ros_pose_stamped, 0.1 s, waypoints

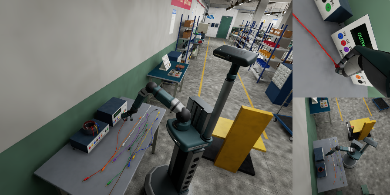R 402 -504 44, -19 -27 -94, 86 -52 -2, 0, tips 14 36 124, 16 58 126, 6 44 68. Base. Camera 698 741 1108, -33 -79 -51, -94 34 8
pose: {position: {x: 0.4023, y: -0.5044, z: 0.0437}, orientation: {x: 0.858, y: 0.486, z: -0.151, w: 0.073}}
gripper: {position: 0.0000}
thumb: {thumb_x: 0.0143, thumb_y: 0.0360, thumb_z: 0.1244}
index: {index_x: 0.0158, index_y: 0.0578, index_z: 0.1260}
middle: {middle_x: 0.0064, middle_y: 0.0437, middle_z: 0.0680}
base: {forward: 0.0000, left: 0.0000, turn_left: 0.000}

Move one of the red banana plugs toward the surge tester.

pose: {position: {x: 0.4055, y: -0.5013, z: 0.0557}, orientation: {x: 0.858, y: 0.486, z: -0.150, w: 0.072}}
thumb: {thumb_x: 0.0162, thumb_y: 0.0448, thumb_z: 0.1222}
index: {index_x: 0.0170, index_y: 0.0490, index_z: 0.1235}
middle: {middle_x: 0.0064, middle_y: 0.0438, middle_z: 0.0645}
